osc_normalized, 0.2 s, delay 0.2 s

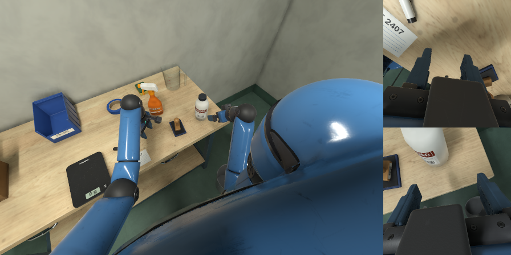R 429 -422 141, 64 -9 -76, -17 -98 -2, 94. L 571 -79 90, 6 -5 -100, 60 -79 8, 50. Camera 90 -39 755, 47 -31 -83, -54 -84 0

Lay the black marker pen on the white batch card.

[0.000, 0.000, 0.000, 0.000, 0.000, 0.000, -1.00, 0.010, 0.206, -0.059, -0.082, 0.128, 0.160, -0.07]
